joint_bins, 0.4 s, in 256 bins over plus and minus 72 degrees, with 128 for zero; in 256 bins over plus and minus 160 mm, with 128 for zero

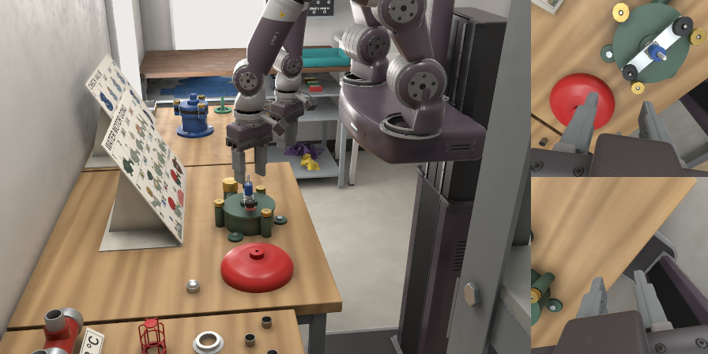R joints -16 7 44 122 -1 7 61, 285 -125 993, 0 0 -100, -69 -73 0, 34. L joints -6 19 28 105 0 27 -49, 408 150 1033, 0 0 -100, -82 -58 0, 50. Torso joints 826. Base. Camera 487 1242 1545, -9 -90 -43, -99 11 -1

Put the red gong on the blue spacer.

128 128 128 128 128 128 128 93 154 140 133 122 129 117 126 135 128 128 128 128
